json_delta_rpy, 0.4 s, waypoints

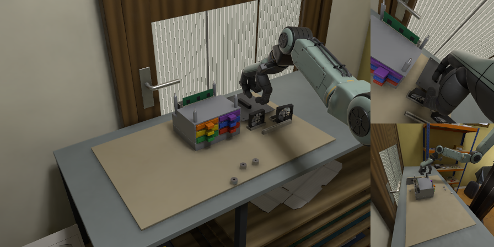R 724 15 99, 1 1 -100, 98 21 2, 10, tips 22 36 129, 24 77 130, 8 52 89, -13 48 80. Base. Camera -178 491 654, 82 -22 -53, -29 -95 -6

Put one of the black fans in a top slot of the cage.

{"arm": {"position": {"x": -11.1, "y": -8.3, "z": -17.9}, "rotation": {"roll": -0.5, "pitch": 0.5, "yaw": 0.5}, "thumb": {"thumb_x": 0.1, "thumb_y": -0.1, "thumb_z": -0.6}, "index": {"index_x": -0.7, "index_y": -0.4, "index_z": -0.3}, "middle": {"middle_x": 0.0, "middle_y": 0.2, "middle_z": -0.2}, "ring": {"ring_x": 0.0, "ring_y": 0.0, "ring_z": -0.3}}, "base": {"forward": 0.1, "left": 0.0, "turn_left": 0.0}}
